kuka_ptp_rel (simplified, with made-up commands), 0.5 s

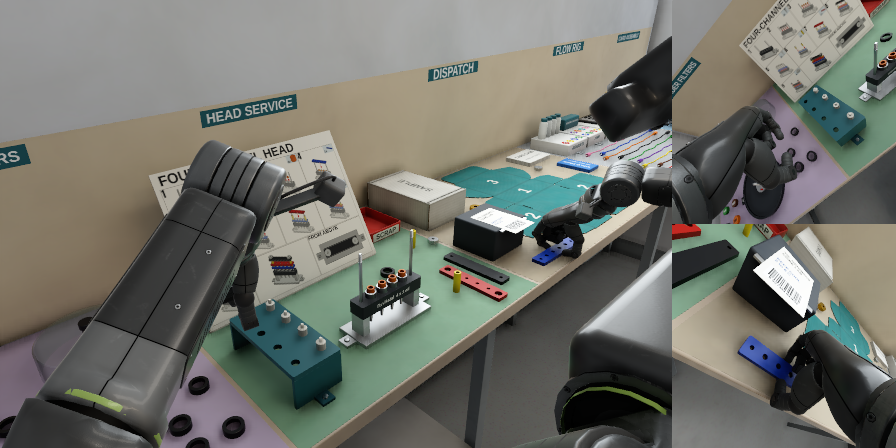R joints 94 99 -92 113 72 -50 20, 419 -503 847, 0 -8 -100, 100 -2 0, 16, tips 17 24 106, 17 66 108, 6 43 74, -10 40 66, -21 39 59. L joints 137 71 -98 121 91 -80 43, 436 272 1052, 0 0 -100, -99 17 0, 12, tips 18 -28 107, 17 -66 108, 7 -43 74, -10 -40 66, -22 -39 59. Torso joints 197. Base. Camera -10 476 1390, 70 -57 -43, -64 -77 -4

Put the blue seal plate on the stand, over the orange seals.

R: PTP_REL {A1 -0.05, A2 0.12, A3 -0.06, A4 0.03, A5 0.01, A6 0.12, A7 -0.06}
R: GRIP(0.0)
R: SET_thumb({thumb_x 0.8, thumb_y 8.5, thumb_z -2.9})
R: SET_index({index_x 2.2, index_y -7.5, index_z -4.0})
R: SET_middle({middle_x 0.0, middle_y -0.1, middle_z -5.1})
R: SET_ring({ring_x 0.1, ring_y -0.1, ring_z -4.9})
R: SET_little({little_x 1.1, little_y 1.0, little_z -4.3})
